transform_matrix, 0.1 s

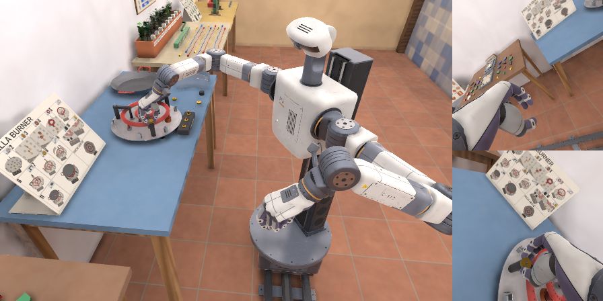R 600 -369 112, 1 1 -100, 99 -14 0, 15, tips 12 31 124, 24 59 125, 5 62 125, -10 43 56, -22 42 51. L 420 410 223, 0 -1 -100, -94 34 0, 25, tips 15 -27 124, 24 -67 126, 7 -67 126, -10 -40 66, -21 -40 60. Base. Camera 709 778 819, -30 -72 -63, -92 39 -1
right matrix: 0.137 0.991 0.006 0.600 0.991 -0.137 0.010 -0.369 0.011 0.004 -1.000 0.112; gripper: 0.015; thumb: 0.012 0.031 0.124; index: 0.024 0.059 0.125; middle: 0.005 0.062 0.125; ring: -0.010 0.043 0.056; little: -0.022 0.042 0.051
left matrix: -0.341 -0.940 -0.003 0.420 -0.940 0.341 -0.010 0.410 0.011 -0.001 -1.000 0.223; gripper: 0.025; thumb: 0.015 -0.027 0.124; index: 0.024 -0.067 0.126; middle: 0.007 -0.067 0.126; ring: -0.010 -0.040 0.066; little: -0.021 -0.040 0.060
base: 0.000 0.000 0.000

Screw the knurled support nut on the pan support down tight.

right matrix: 0.155 0.988 -0.002 0.601 0.988 -0.155 0.009 -0.370 0.008 -0.004 -1.000 0.112; gripper: 0.000; thumb: 0.025 0.064 0.109; index: 0.021 0.044 0.119; middle: 0.005 0.043 0.116; ring: -0.010 0.044 0.055; little: -0.021 0.041 0.051
left matrix: -0.340 -0.940 -0.003 0.420 -0.940 0.340 -0.010 0.410 0.010 0.000 -1.000 0.223; thumb: 0.015 -0.026 0.125; little: -0.022 -0.040 0.059
